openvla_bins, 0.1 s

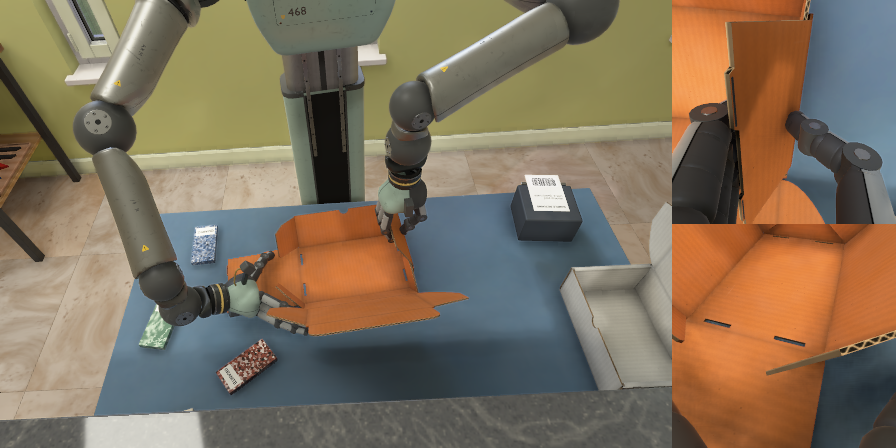R -94 134 979, 86 -8 51, 44 63 -64, 126, tips 0 -100 127, 23 104 128, 0 102 128, -23 102 129. L 131 11 950, 4 64 77, 99 -13 5, 0, tips 0 10 143, 23 -6 146, 0 -6 145, -23 -5 146. Base. Camera 858, -6 -64 -77

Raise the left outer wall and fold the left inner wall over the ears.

128 123 134 129 130 131 255 128 128 128 128 128 128 128 128 128 128 128 128 128 128 128 128 128 128 0 128 128 128 128 128 128 128 128 128 128 128 128 128 128 128
